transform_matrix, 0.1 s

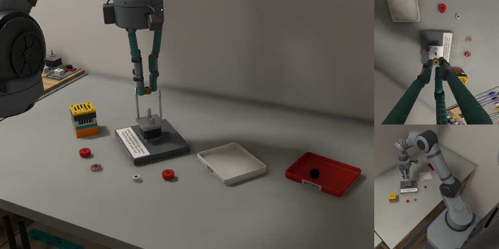R 585 -51 142, -1 -1 -100, -99 -10 1, 20. Base. Camera -217 -584 535, 78 42 -46, 46 -89 -3
matrix: 0.103 -0.995 -0.010 0.585 -0.995 -0.103 -0.007 -0.051 0.006 0.010 -1.000 0.142; gripper: 0.020
base: 0.000 0.000 0.000

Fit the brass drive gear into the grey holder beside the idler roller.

matrix: 0.103 -0.995 -0.005 0.585 -0.995 -0.103 -0.004 -0.051 0.004 0.005 -1.000 0.120; gripper: 0.011
